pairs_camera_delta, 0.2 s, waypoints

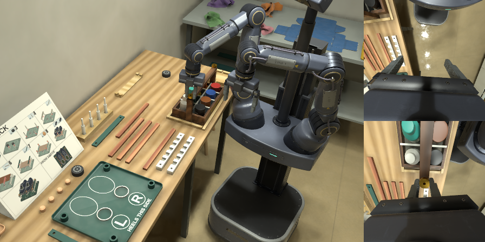R 41 -120 1760, -5 77 63, 96 22 -19, 25. L 223 -70 1462, -5 78 63, 81 40 -43, 110. Base. Camera 1175, 5 -78 -63

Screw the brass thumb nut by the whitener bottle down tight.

R: position x=+0 y=+1 z=+0 rotation rx=-1.4 ry=+21.8 rz=+17.5 grip=-25 | L: position x=+0 y=+0 z=+0 rotation rx=+0.0 ry=-0.1 rz=+0.1 | base forward=+0 left=+0 turn_left=+0.0
